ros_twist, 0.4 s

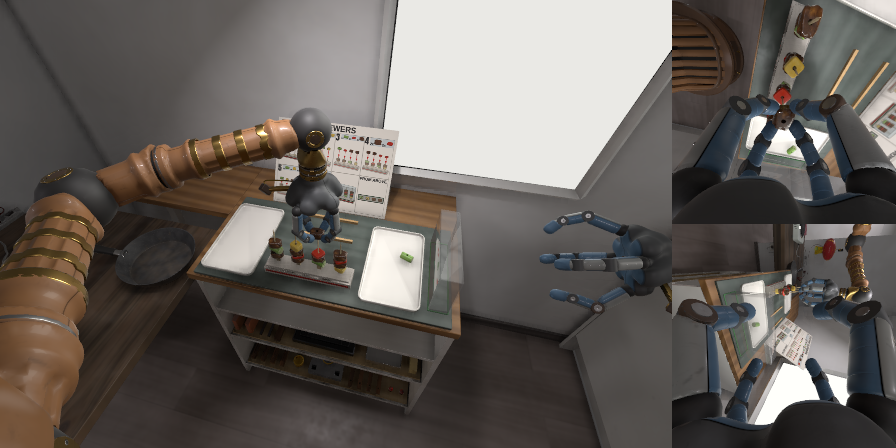R 561 -392 260, 12 94 -33, 73 14 67, 112, tips 0 -66 179, 66 0 179, 0 66 178, -66 0 178. L 653 123 189, 0 0 -100, 56 83 0, 32, tips 0 25 180, 23 0 179, 0 -27 180, -23 0 179. Base. Head 7 45. Camera 117 8 759, 70 9 -71, 12 -99 0

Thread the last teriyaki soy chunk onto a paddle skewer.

right_twist: {linear: {x: 0.000, y: 0.000, z: 0.000}, angular: {x: 0.00, y: 0.00, z: 0.00}}
right_gripper: {position: 0.112}
right_thumb: {thumb_x: 0.000, thumb_y: 0.000, thumb_z: 0.000}
right_index: {index_x: 0.000, index_y: 0.000, index_z: 0.000}
right_middle: {middle_x: 0.000, middle_y: 0.000, middle_z: 0.000}
right_ring: {ring_x: 0.000, ring_y: 0.000, ring_z: 0.000}
left_twist: {linear: {x: -0.002, y: 0.002, z: -0.065}, angular: {x: 0.00, y: 0.00, z: 0.00}}
left_gripper: {position: 0.017}
left_thumb: {thumb_x: 0.000, thumb_y: 0.000, thumb_z: 0.000}
left_index: {index_x: 0.000, index_y: 0.000, index_z: 0.000}
left_middle: {middle_x: 0.000, middle_y: 0.000, middle_z: 0.000}
left_ring: {ring_x: 0.000, ring_y: 0.000, ring_z: 0.000}
cmd_vel: {linear: {x: 0.000, y: 0.000}, angular: {z: 0.000}}
head: {pan: 0.00, tilt: 0.00}
